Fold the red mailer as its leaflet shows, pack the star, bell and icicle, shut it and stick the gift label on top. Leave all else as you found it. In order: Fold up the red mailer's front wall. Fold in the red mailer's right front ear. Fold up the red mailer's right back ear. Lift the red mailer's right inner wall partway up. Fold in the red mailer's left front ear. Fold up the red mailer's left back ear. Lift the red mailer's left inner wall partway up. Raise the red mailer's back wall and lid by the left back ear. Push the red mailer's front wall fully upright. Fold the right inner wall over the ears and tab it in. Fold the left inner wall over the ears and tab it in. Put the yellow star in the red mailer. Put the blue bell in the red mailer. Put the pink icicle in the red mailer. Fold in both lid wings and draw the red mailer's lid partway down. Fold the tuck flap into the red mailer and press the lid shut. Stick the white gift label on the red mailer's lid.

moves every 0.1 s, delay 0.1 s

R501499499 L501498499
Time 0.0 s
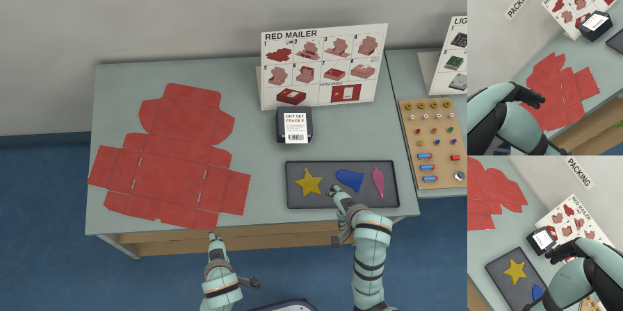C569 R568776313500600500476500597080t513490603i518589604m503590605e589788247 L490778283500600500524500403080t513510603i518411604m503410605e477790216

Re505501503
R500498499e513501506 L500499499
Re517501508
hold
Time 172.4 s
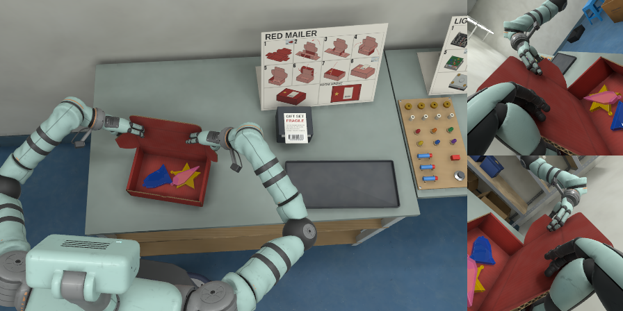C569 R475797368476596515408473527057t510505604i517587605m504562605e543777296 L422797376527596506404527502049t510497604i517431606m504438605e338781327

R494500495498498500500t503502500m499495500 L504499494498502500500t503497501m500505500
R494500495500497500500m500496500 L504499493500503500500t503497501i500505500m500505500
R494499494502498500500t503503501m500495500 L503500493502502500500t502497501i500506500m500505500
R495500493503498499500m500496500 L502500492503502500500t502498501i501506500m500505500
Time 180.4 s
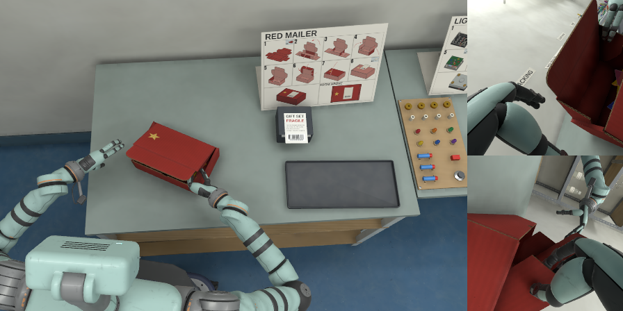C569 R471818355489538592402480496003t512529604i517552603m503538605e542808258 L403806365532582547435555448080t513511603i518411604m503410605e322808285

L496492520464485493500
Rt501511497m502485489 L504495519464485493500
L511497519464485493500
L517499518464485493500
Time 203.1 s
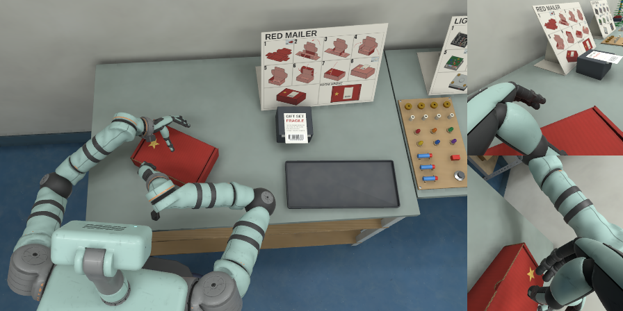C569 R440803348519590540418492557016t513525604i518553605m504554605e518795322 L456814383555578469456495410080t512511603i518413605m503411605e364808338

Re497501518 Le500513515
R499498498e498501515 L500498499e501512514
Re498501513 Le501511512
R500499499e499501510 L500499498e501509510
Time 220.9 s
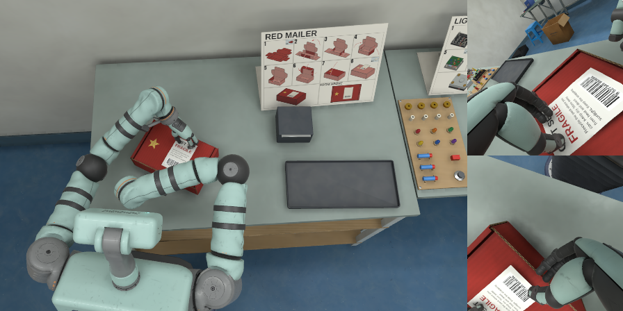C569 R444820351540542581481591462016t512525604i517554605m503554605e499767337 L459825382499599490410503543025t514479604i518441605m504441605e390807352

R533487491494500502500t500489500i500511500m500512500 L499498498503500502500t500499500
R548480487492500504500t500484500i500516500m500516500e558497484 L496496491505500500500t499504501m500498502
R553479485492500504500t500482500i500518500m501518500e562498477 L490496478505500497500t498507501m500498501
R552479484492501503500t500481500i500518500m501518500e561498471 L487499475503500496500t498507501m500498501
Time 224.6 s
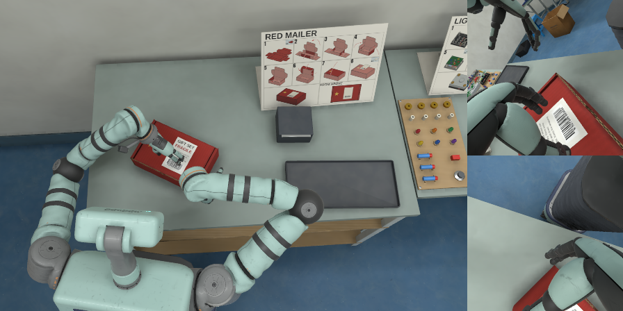C569 R486804340534564569472577442080t513489603i518589604m504589606e545762310 L443815369503600502407503536071t513500605i518415605m503418605e366811352

L460482524498488500500i499495499
L459485525499487500500
L461486524499487501500
L467487520499490501500
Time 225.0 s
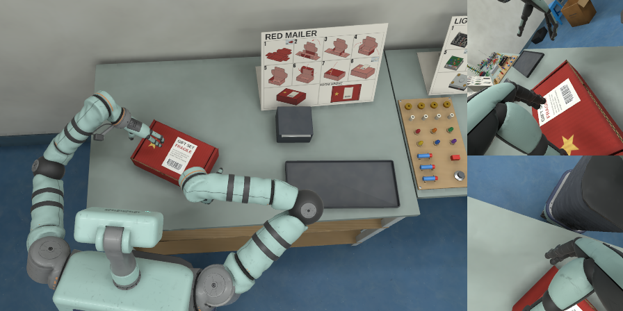C569 R486804340534564569472577442080t513489603i518589604m504589606e545763310 L425808380504600500402504517080t512510603i517414605m503411606e353806351

L474489515500492501500
L486494508500495500500
hold
hold
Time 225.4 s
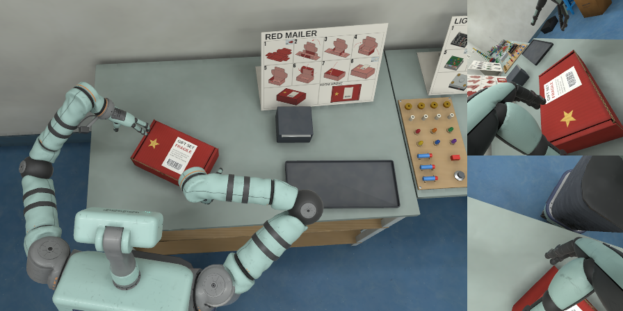C569 R486804340534564569472577442080t513489603i518589604m504589606e545763310 L418806384504600499401504509080t512511603i517414605m503411606e349803350

hold
R500499499
hold
hold
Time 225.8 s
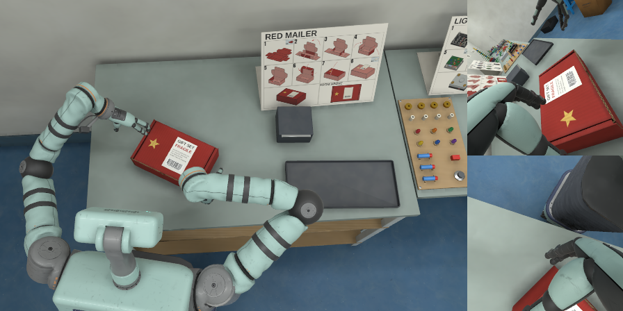C569 R486805340534564569472577442080t513489603i518589604m504589606e545763310 L418806384503600500401503510080t512511603i517414605m503411606e349803350

hold
hold
hold
hold
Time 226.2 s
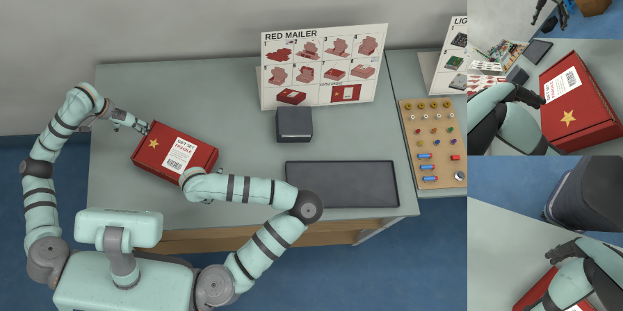C569 R486805340534564569472577442080t513489603i518589604m504589606e545763310 L418806384503600500401503510080t512511603i517414605m503411606e349803350

done
